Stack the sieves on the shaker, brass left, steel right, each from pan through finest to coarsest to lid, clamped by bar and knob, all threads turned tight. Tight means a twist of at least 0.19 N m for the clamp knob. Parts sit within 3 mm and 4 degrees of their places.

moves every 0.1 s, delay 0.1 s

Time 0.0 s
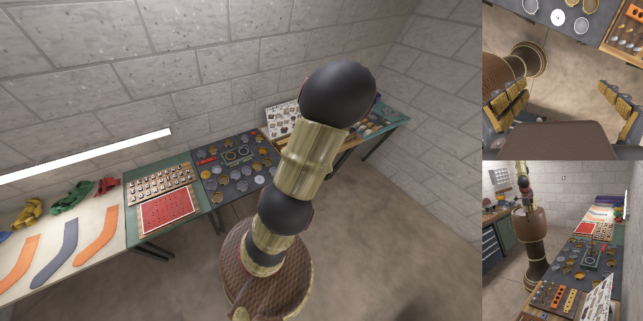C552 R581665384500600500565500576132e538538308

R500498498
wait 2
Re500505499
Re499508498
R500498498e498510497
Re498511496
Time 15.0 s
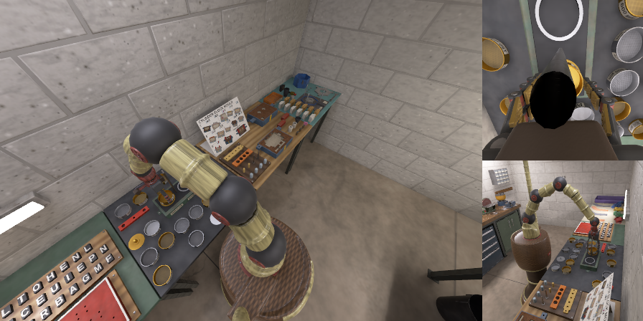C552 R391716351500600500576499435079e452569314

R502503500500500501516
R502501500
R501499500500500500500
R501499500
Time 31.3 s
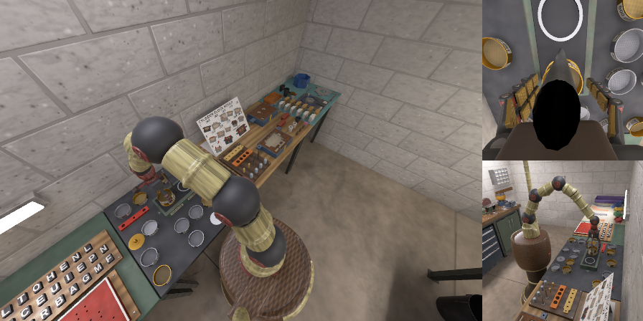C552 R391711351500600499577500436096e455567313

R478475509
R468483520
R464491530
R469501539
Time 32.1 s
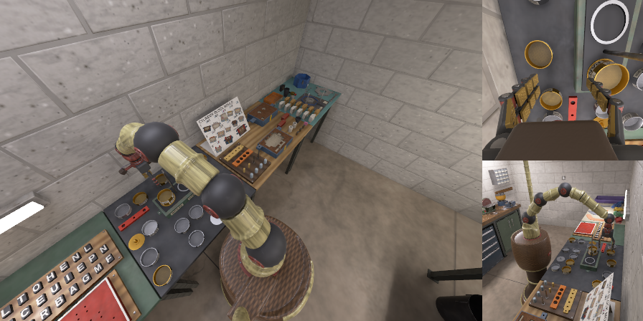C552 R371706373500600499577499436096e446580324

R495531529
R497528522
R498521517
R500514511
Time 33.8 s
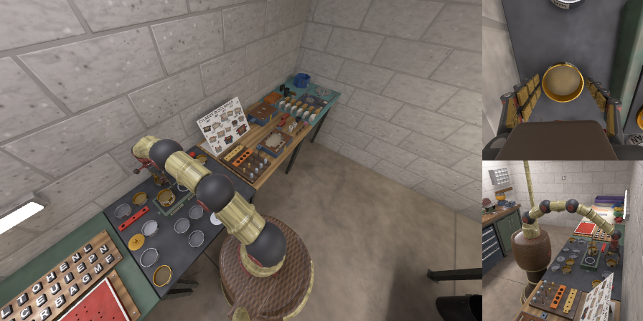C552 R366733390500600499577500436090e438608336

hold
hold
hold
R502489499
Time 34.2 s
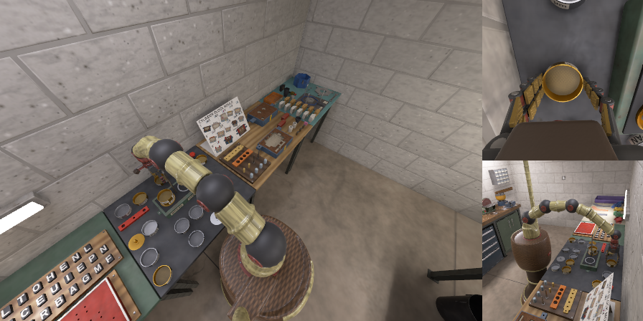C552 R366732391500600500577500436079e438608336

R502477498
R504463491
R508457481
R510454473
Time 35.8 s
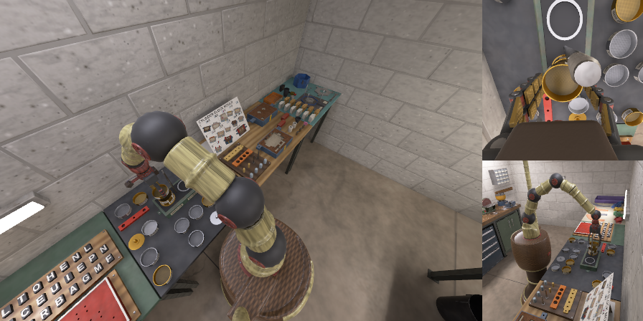C551 R389700352499600500577500436078e458562311

hold
hold
hold
R501504499
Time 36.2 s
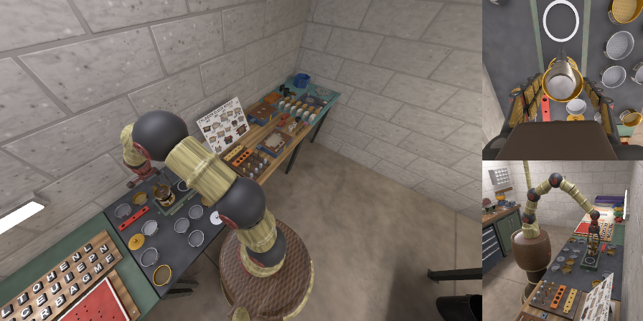C551 R391700351500600499577500436078e459561311

R502509499
R502509499501500500500
R501506500
R501505500
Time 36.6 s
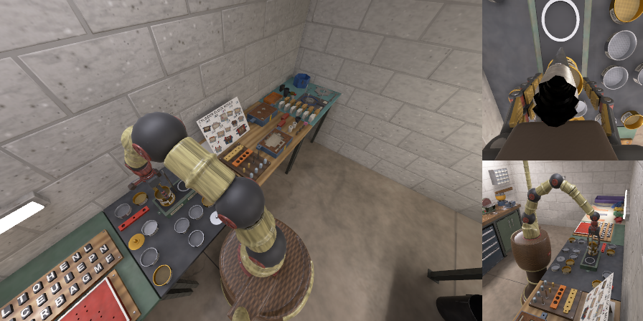C551 R391703351500600500577500436078e458563311

R502504500500500500517
hold
hold
hold
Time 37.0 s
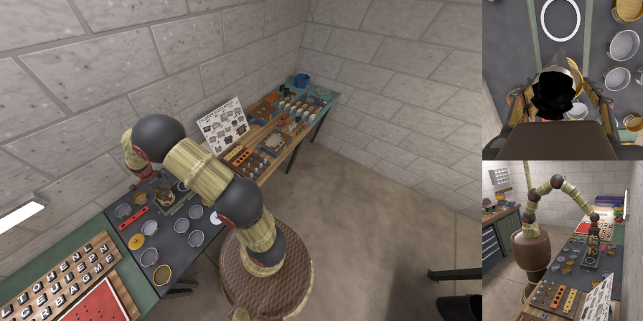C551 R391706351500600500577500436079e457564311

hold
hold
hold
hold
R501488500
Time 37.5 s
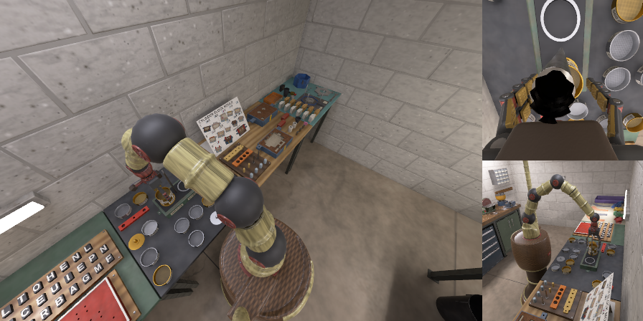C551 R391706351500600500577500436095e457564311

R503478498
R509470488
R519470478499501500500
R530477474500502500500
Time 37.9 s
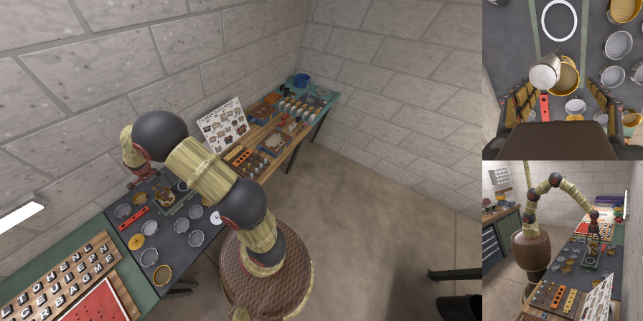C552 R393699348500600500577500436095e461559308

R541489477500503500500
R548502489499504499500
R550512503499505499500
R549518514499506499500
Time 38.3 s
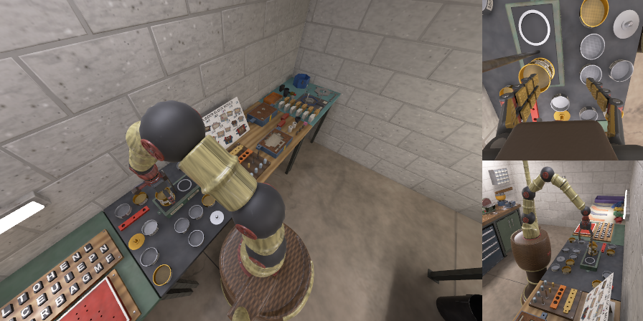C551 R405693341499600501574501433095e472550302

R548520519500506500500
R546521523500506500500
R545521524500505499500
R544522525500505499500
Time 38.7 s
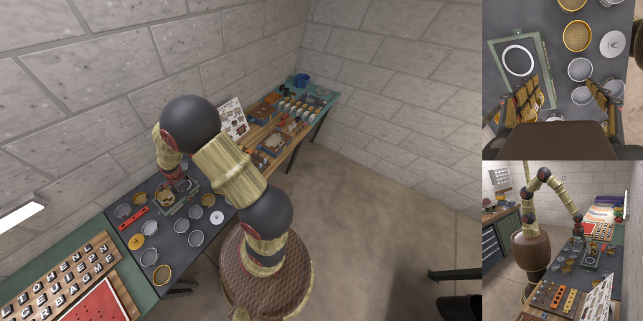C551 R428703348499600500567500426095e479551307

R543522527501506499500
R543522528501506499500
R542521528501505500500
R539520527501504500500
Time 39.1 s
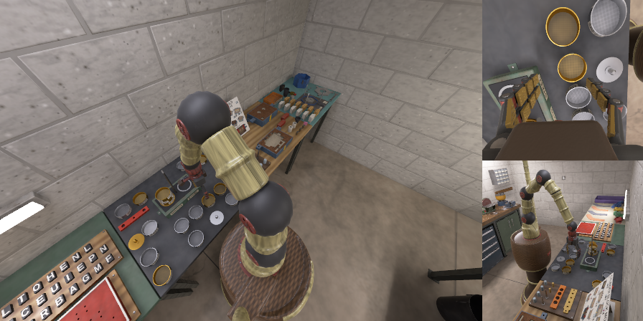C551 R446713359500600499561500421095e483555317

R536518524501503499500
R530515521
R523511516
R516507511
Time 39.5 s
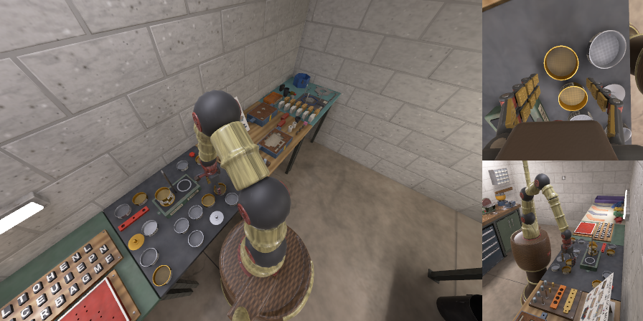C552 R461721369500600499557500418095e487560327

R510504506
R505501503
hold
hold
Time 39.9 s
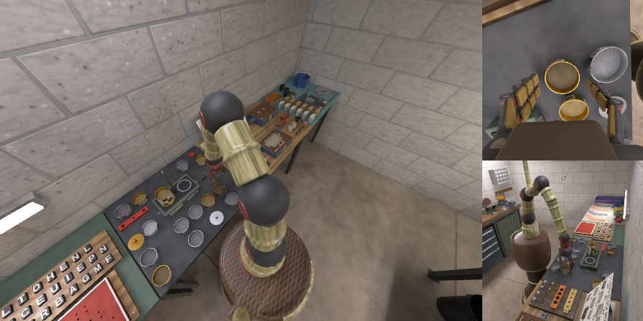C552 R466724373500600500557500418095e489562330

hold
hold
hold
R499499498
hold
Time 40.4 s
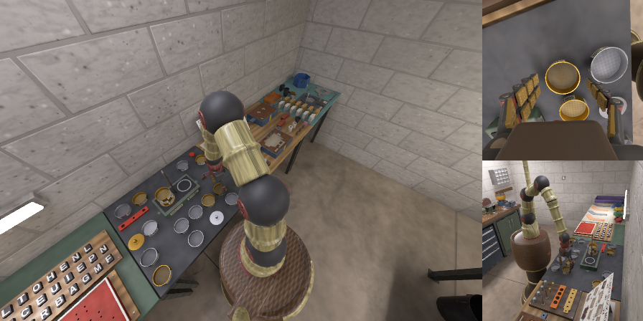C552 R466724373500600500557500418095e489562330

Re497498506
R501498499
hold
R500500499
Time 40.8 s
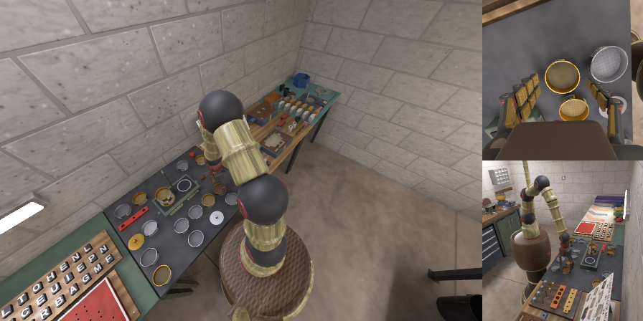C552 R466724373500600500557500418095e489561331

R500508499
R500517499500500500473
R501519499
R501515499
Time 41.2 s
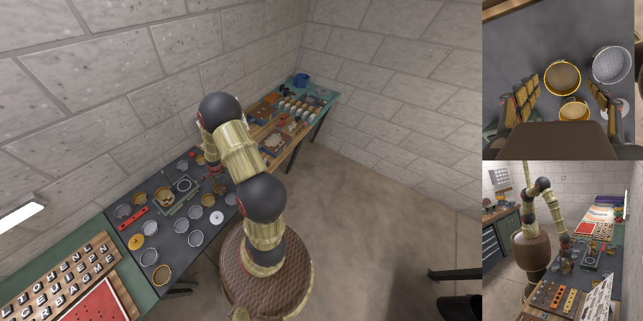C552 R466728373500600500557500418095e487564333

R501508499
hold
hold
hold
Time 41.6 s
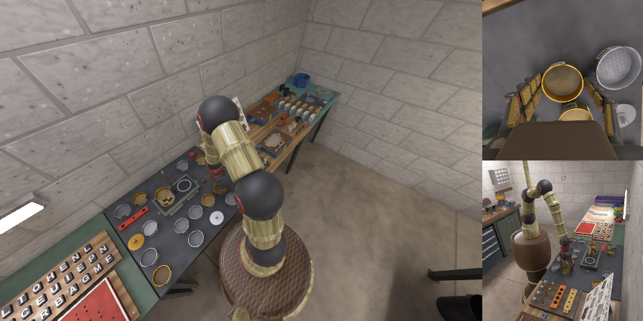C552 R466733372500600500557500418082e486568335

hold
hold
R500488499
R499477499
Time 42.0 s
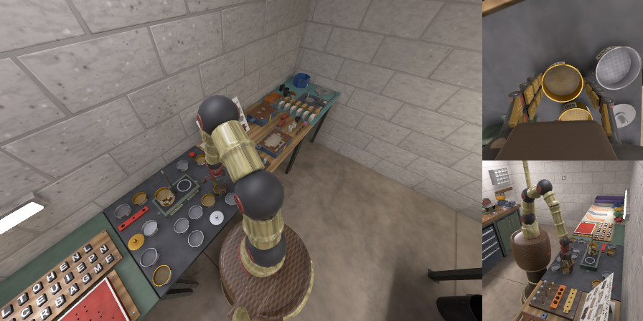C552 R466733372500600500557500418079e486567336

R493466497
R485461493
R473462486500499500500
R463468479499497500500
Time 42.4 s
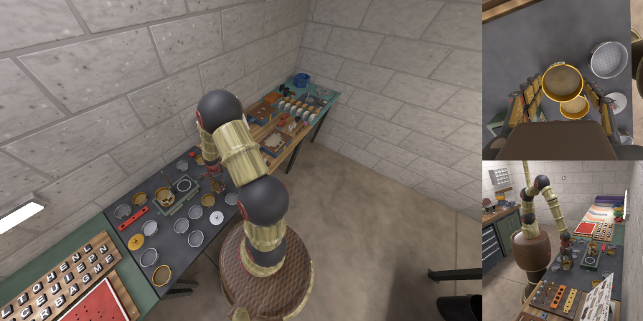C552 R463720371500600501557500418079e488559327

R459473474499495500500
R459476472499494500500
R459477471500494501500
R458478471500494501500
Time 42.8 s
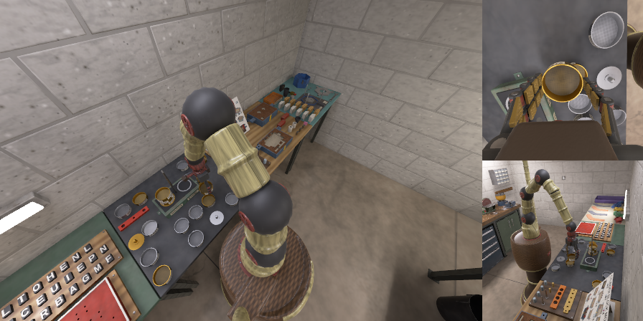C552 R446708361501600500562500422079e484553316

R458479471499494501500
R457479473499495501500
R456479474499495501500
R455479477499494501500
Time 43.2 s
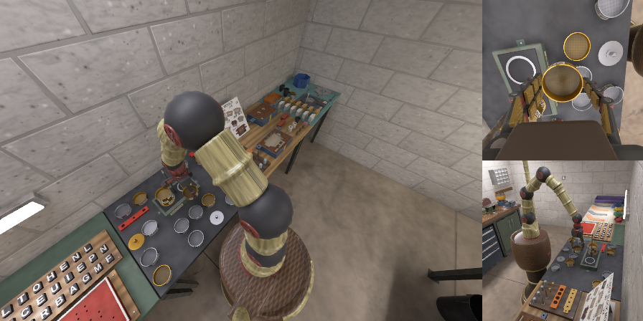C551 R428700350501600501568500427079e479549307

R453481483499494501500
R451484490499495501500
R453492502499496501500
R459498512500497501500
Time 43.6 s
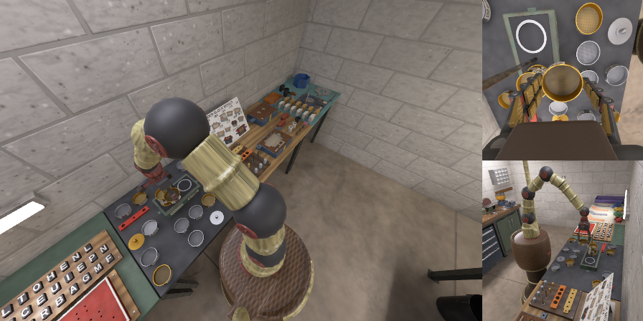C551 R407692342500600500574500433079e472550303

R469503518500498501500
R479504518
R487503514
R493501509
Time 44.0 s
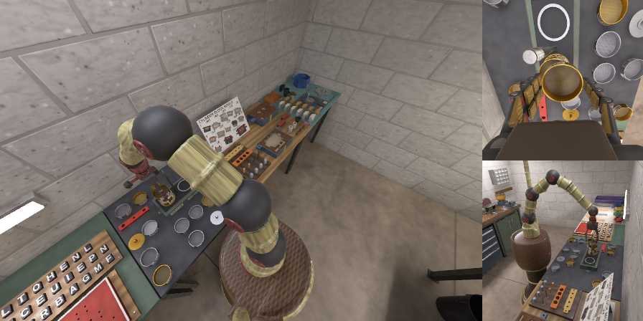C551 R394693347501600500576499435079e463557307

R498500504
hold
hold
hold
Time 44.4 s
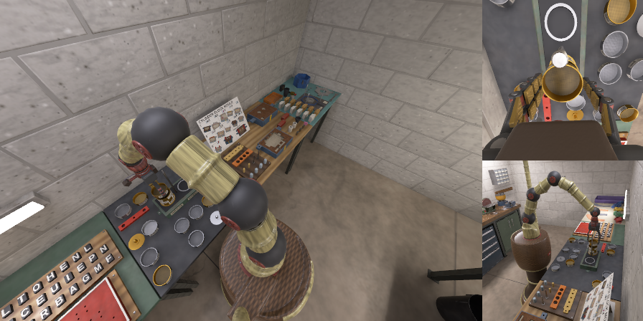C551 R390694351500600500576500435079e461558309

hold
hold
R503498501
hold
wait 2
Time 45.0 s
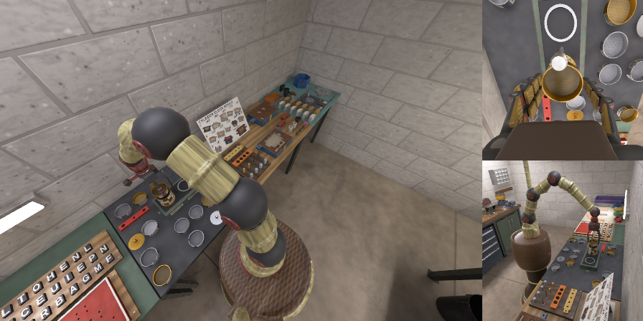C551 R391694351500600500576500435079e461558309

R501504501
R502509501
R502510500
R501507500
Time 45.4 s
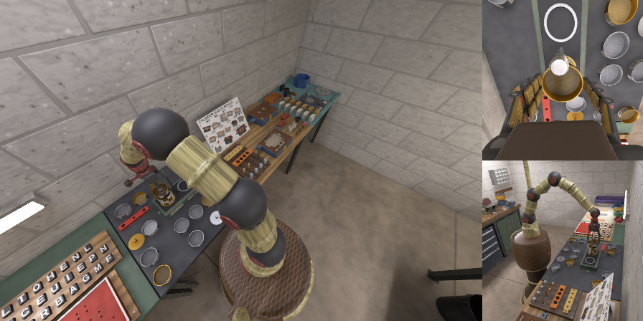C551 R391697351500600500576500435079e460560310

R501504500
R502503500500500500517
hold
hold
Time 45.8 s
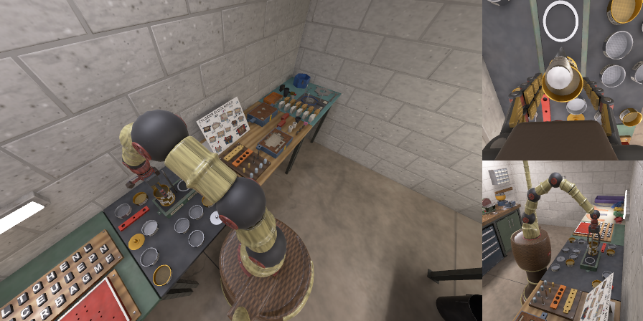C551 R391700351500600500576500435079e459561310

hold
hold
hold
hold
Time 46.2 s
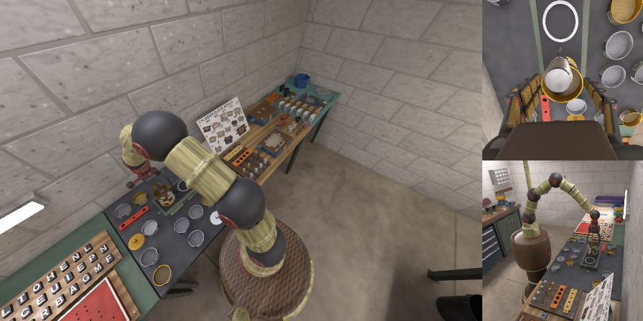C551 R391700351500600500576500435089e459561310

hold
hold
hold
R501489500
R502480498
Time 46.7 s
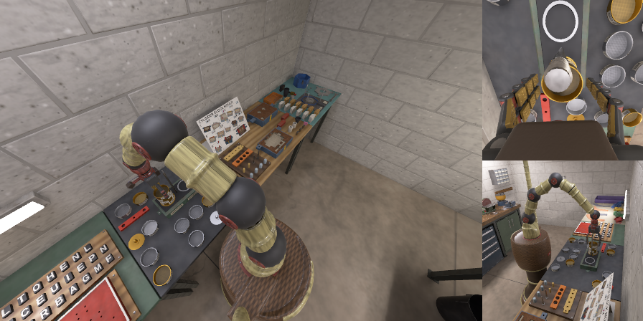C551 R391700351500600500576500435096e459561310

R503474488
R505476476
R507482464
R509492454
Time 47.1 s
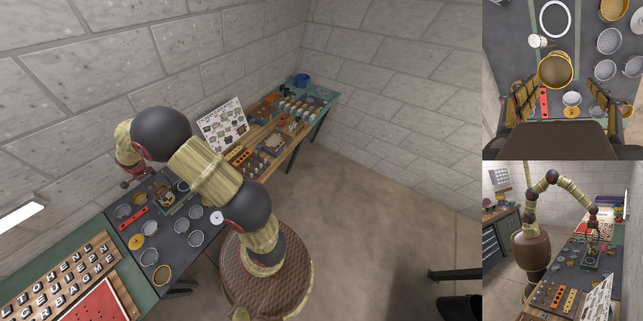C552 R392690344500600500576500435096e463555305

R509502450
R509510451
R510517453
R510519454
